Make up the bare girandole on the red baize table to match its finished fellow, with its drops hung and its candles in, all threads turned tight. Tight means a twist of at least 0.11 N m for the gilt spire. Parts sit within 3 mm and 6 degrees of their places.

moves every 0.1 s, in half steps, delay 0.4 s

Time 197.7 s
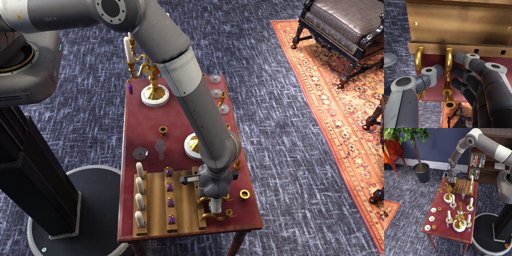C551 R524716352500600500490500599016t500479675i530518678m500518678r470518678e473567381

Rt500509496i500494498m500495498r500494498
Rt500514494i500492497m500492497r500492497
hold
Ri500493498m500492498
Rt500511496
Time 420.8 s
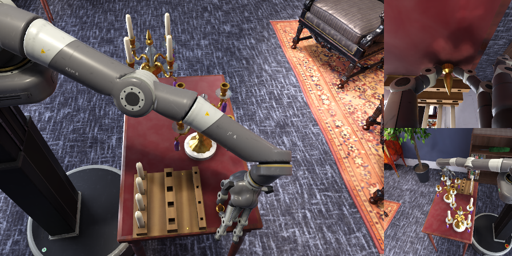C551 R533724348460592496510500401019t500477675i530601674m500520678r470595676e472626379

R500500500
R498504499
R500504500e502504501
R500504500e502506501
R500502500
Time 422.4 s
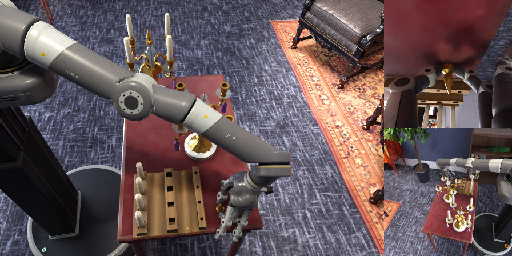C551 R533725348460592496510500401023t500476675i530600675m500522678r470595676e471629378

Rt500490501i500512491r500514490
Rt500495501i500513490m500503500r500511491
Rt500501500i500507494m500496499r500506495
Rt500507499i500499500m500490498r500497502
Rt500508499i500492506m500489498r500492506
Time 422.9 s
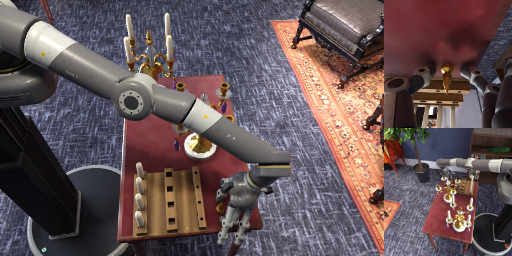C551 R533725348460592496510500401047t500464675i530612667m500535678r470614666e471629378

hold
R502502501t500506499i500492506m500495499r500492506e508486509
R506500502501500496500t500498501i500508493m500505502r500508494e525448525
R504496501501500492500i500510492r500509493e538416538
R498488499499500491500e532406549
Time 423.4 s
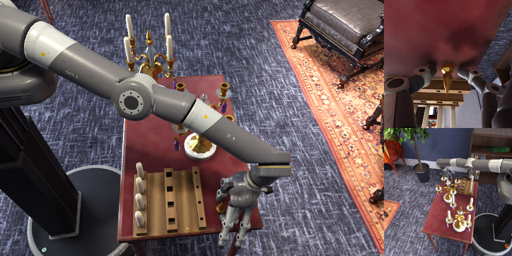C551 R533725348460592496510500401039t500466675i530618663m500528676r470618662e471629378

R494480500498498487500e529400552
R494474498498498480500e522396552
R496470499500500477500r500501499
R494466498502500475500
R496458499503500473500e499406529
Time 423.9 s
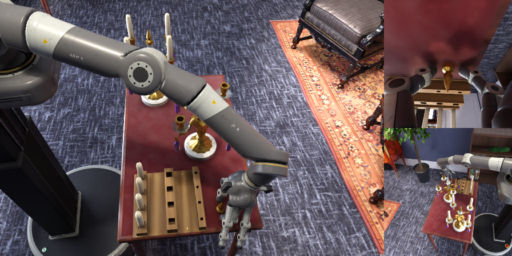C551 R533724348465594497511501401043t500466676i530624657m500532678r470624658e477614385

R494458500502502475500
R494462500501500479500
R496468501501500484500
R498478499502500488500
R498490499
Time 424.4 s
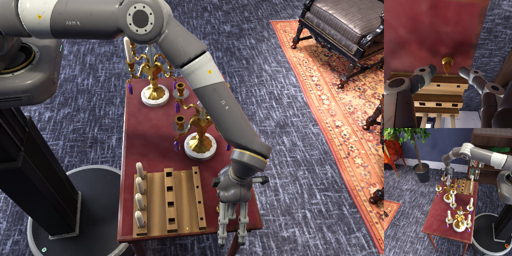C551 R532714347488599499511500401043t500465676i530625657m500532678r470625657e480587396

hold
hold
hold
Rt500499500m500502500
Rt500489503i500494505m500512503r500494505
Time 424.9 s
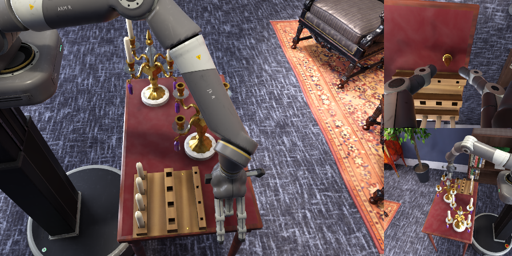C551 R531708348500600500511500401043t500465676i530625657m500532678r470625657e477573397

Rt500467506i500482513m500528505r500482513
Rt500452502i500482513m500548502r500478515
Rt500453497i500481512m500543498r500478513
Rt500468494i500481510m500531495r500482510
Rt500485496i500484508m500515496r500487507
Rt500493498r500492504
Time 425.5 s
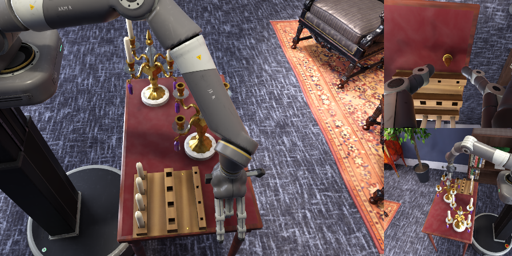C551 R531708348499600500511500401054t500461677i530622659m500538680r470622659e477573397

hold
Rt500503499i500492501m500495500r500492501
R500498500t500510499i500487500m500489499r500487500
R503496499498498499500t500510499i500488500m500489499r500488500
R504496499498494499500t500509499i500489499m500490499r500489499
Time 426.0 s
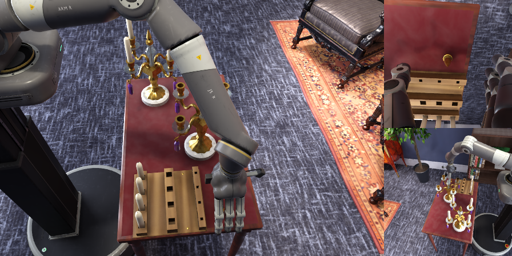C551 R531708348499600500511500401152t500411677i530592677m500589679r470592677e477573397

R504498499498492499500t500508500i500488500m500489500r500489500
R504498499498492499500t500507500i500488500m500488500r500488500
R506500502498492499500t500506500i500487500m500488500r500488500
R503502503499492497500t500507499i500488500m500488500r500488500
R499504502499492497500t500507499i500488500m500488500r500488500
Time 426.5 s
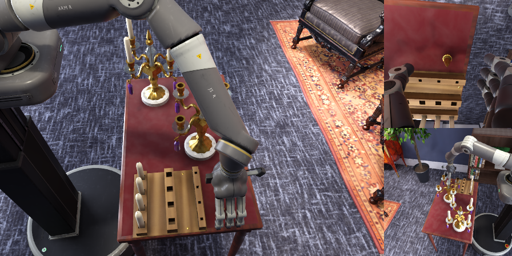C551 R532708347500600499513499401134t500420676i530577678m500577678r470577678e477573398

R497504501500492500500t500508499i500487500m500488500r500488500
R495504502500492500500t500509500i500488500m500488500r500488500
R494504500498492499500t500510500i500488500m500488500r500488500
R494502500498494499500t500511500i500488500m500488500r500488500
R496500501498496499500t500512500i500488500m500488500r500488500
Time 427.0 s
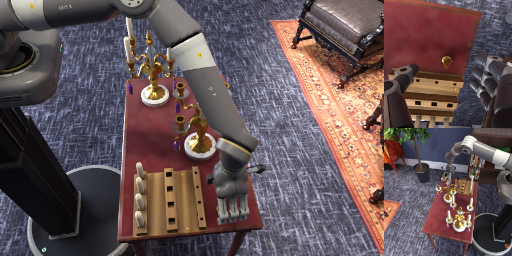C551 R533708348501600498521497402106t500430676i530558678m500559678r470559678e477572398

Rt500511500i500488500m500488500r500488500
R498500499500498500500t500512500i500489500m500488500r500488500
Rt500512500i500495500m500495500r500495500
Rt500512500i500495500m500495500r500495500
Rt500512500m500497500r500497500
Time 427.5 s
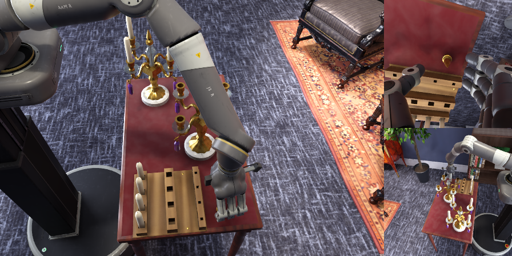C551 R531709348502600497527496404076t500443676i530540678m500542678r470541678e477572399

Rt500512500
Rt500501500
R500510500t500502500m500499500
R500534500t500501500
R500546500t500505499i500498500m500498500r500498500
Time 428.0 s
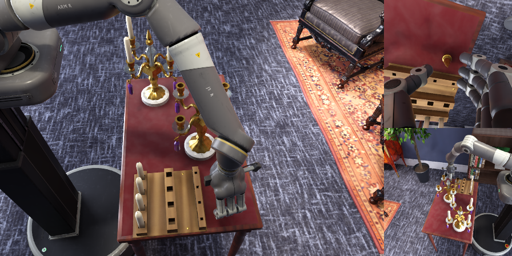C551 R531709348502600497528496404049t500459676i530530678m500531678r470530678e477572398

R500536500t500505500i500501500m500499500r500499500
R500524500t500503500i500499500m500499500r500499500
R500524500i500501500m500501500r500501500
R502524501t500505500i500496500m500496500r500496500
R500524500
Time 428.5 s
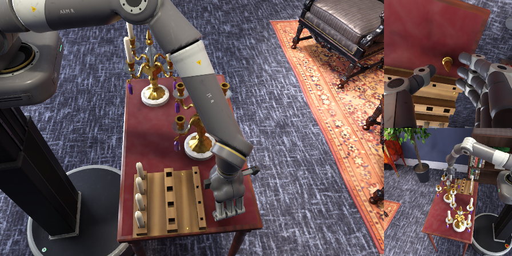C551 R531715348501600497528496404041t500464676i530529678m500529678r470529678e478576398

R499522502t500505500i500496500
R499516502t500501500i500499500m500499500r500499500
R500510500t500504499i500498500m500498500r500498500
Rt500501500i500499500m500499500r500499500
Rt500504499r500498499
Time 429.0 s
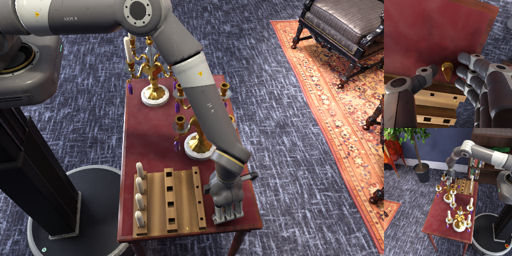C551 R531722348501600497528496404032t500470676i530526678m500526678r470526678e479582396

R500500500t500501500i500498500m500498500r500498500
Rt500504500i500496500m500496500r500496500
Ri500496500m500496500
Ri500496500m500495500r500496500
Rt500499500i500499500m500499500r500499500
Rt500502500
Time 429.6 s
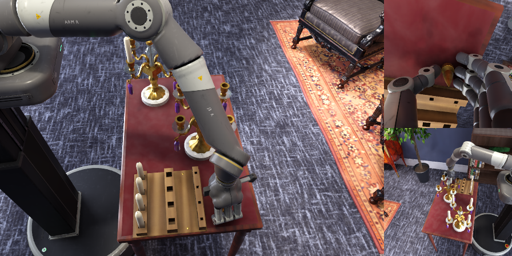C551 R531724348502600497528496404026t500474675i530524678m500524678r470523678e480584396

Rt500505498i500499499m500497498r500499499
hold
Rt500506499i500498500m500496499r500498500
Rt500504499i500499500r500499500
Rm500495499
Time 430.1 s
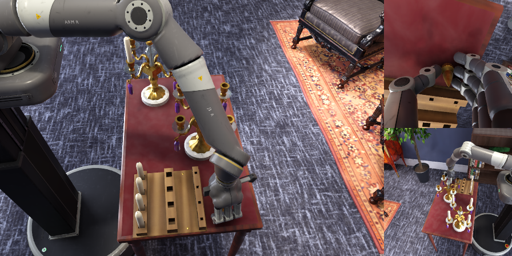C551 R531724348502600497528496404023t500475676i530520678m500522678r470519678e480584396

Rt500504499i500499500m500494499r500499500
hold
R500498500
R500488500i500499500r500499500
R497472501
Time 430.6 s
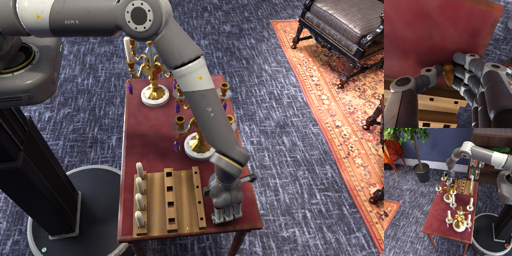C551 R531724348502600497528496404021t500478675i530518677m500522678r470517677e480584396

R490448511500496500500
R480426523500490500500
R471406535500484500500
R465394547499480502500t500504499m500493498
R465390558499476502500
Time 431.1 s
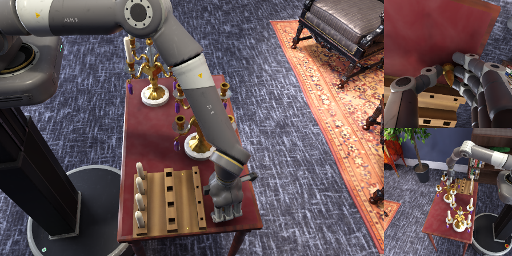C551 R531721348502600497528496404021t500478675i530517677m500522679r470516677e479581397

R469390561499474502500
R472392564499472502500
R478394571499472502500
R483398575499472502500
R487400580499472502500
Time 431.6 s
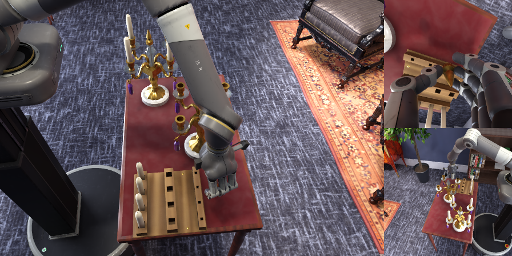C551 R523696359503600496543495410020t500478675i530517677m500522679r470516677e471554407

R489406587499472502500
R492414592501474503500
R496428598501476503500
R497444596499480502500
R498464586499484502500
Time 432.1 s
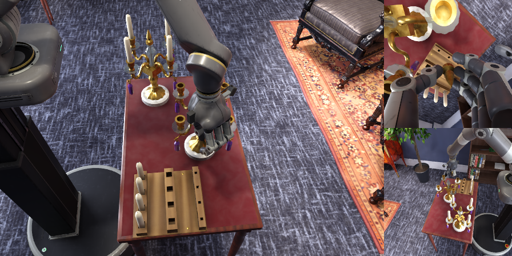C551 R517667378505600496565494424020t500478675i530517677m500522679r470516677e453530420

R498482569499490502500
R499494546500494500500
R500500532502496501500
R499500516
hold
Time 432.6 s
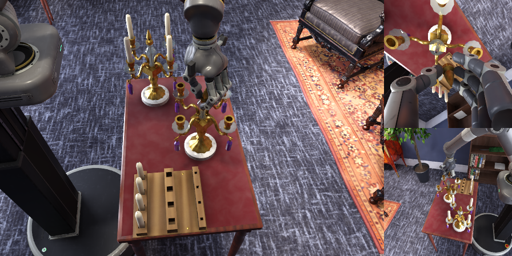C551 R515649404506600497579493440020t500478675i530517677m500522679r470516677e437519429

R500500500
hold
hold
R501504503499500497500
R502510507495500496500
R501512504
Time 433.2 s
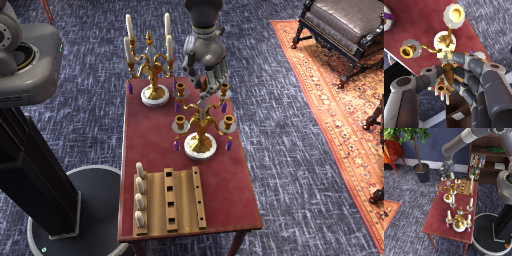C551 R515649411505600497581494442020t500478675i530517677m500522679r470516677e436519431

R499512502
R498512499
R498510499
R500506500
hold
hold
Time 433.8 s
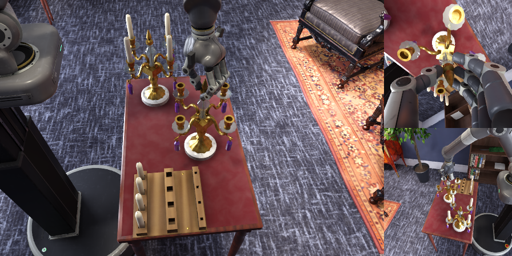C551 R515651412507600495581492442020t500478675i530517677m500522679r470516677e436520433

hold
R500502500
R500504500
R500504500
R500504500i500499500m500492497r500499500
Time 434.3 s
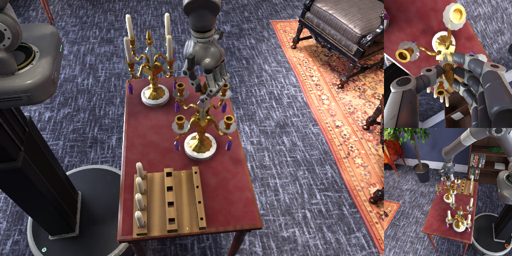C551 R515653412507600495581492442020t500478675i530517677m500522679r470516677e437520433

hold
hold
R500502500500540500500
R500502500500582500500
R503502503500596500500e507528555
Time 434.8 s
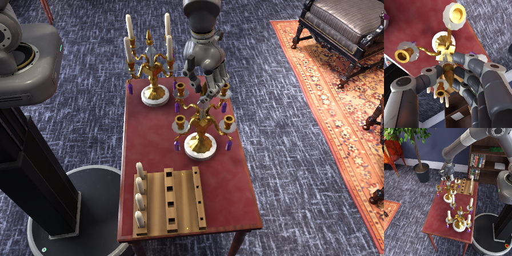C551 R515653412507600495581492442020t500478675i530516677m500522679r470516677e437521433

R503502503500596500500
R502500501500596500500
R502500501500596500500
R502502501500598500500
R502502501500600500500
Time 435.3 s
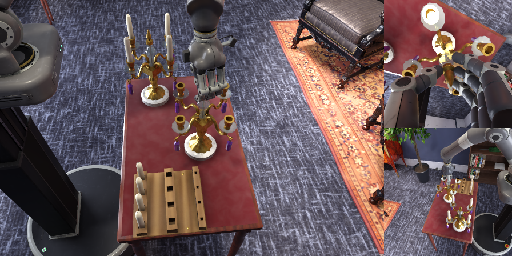C551 R515654412503600492536492407020t500478675i530516677m500521678r470515677e438524441

R503500499500600500500
R503500499500600500500
R503500499500600500500
R501502498500600500500
R501500498500600500500
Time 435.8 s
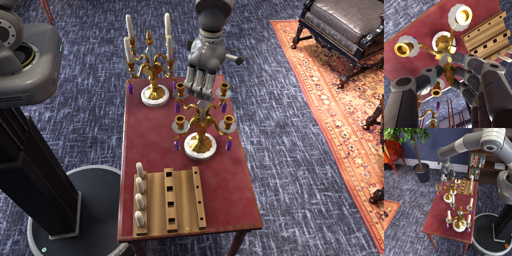C551 R516654412496600493445492417020t500478675i530516677m500522678r470515677e441532450

R501500498500600500500
R499500497502600501500
R499502497502600501500
R499502497500600500500
R499500497500600500500
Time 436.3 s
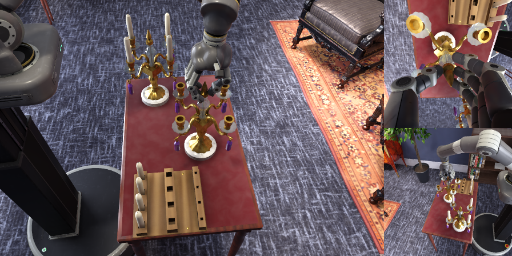C551 R516654412492600499400492498020t500478675i530516677m500521678r470515677e445537453

R498500499500600500500
R498502499500602500500
R498500499500600500500
R497500501500600500500
R497502501502600501500
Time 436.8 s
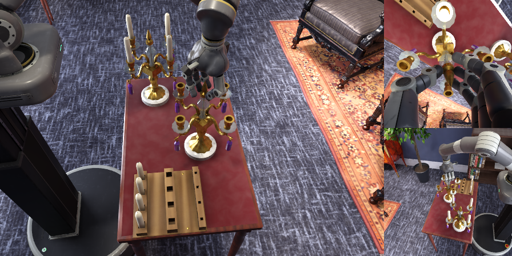C551 R516654411495600507442492581020t500478675i530516677m500521678r470515677e445538453

R497500501502600501500e488508521
R497500501500598500500
R497502503500596500500
R497502501500596500500
R499500502500596500500
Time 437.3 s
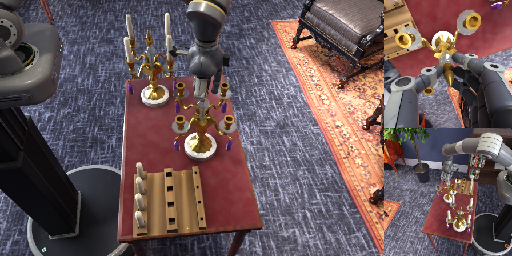C551 R515654411503600508535491593020t500478676i530516677m500521678r470515677e443538456

R499500504500586500500e491524533
R499500502500568500500
R502502501500536506500t500502499m500496499
R504502499499496515500t500499500m500499500
R504504499497456514500t500498500i500502500m500501500r500502500e521496475
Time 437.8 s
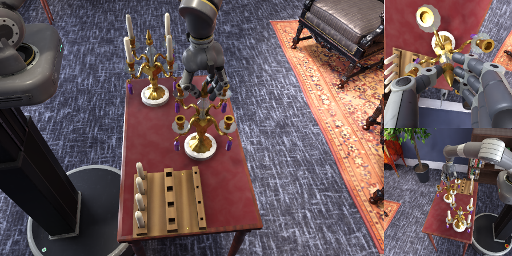C551 R515654412509600502596491527020t500478676i530516677m500521678r470515677e439541463

R502504501497424508500t500497500i500503500m500503500r500503500e510478470
R501498498499408502500t500497500i500505500m500505500r500505500
R501498498500402500500t500494500i500509500m500507500r500509500
R500500500500402500500m500503500r500509501
R502500501500402500500t500497500i500506501
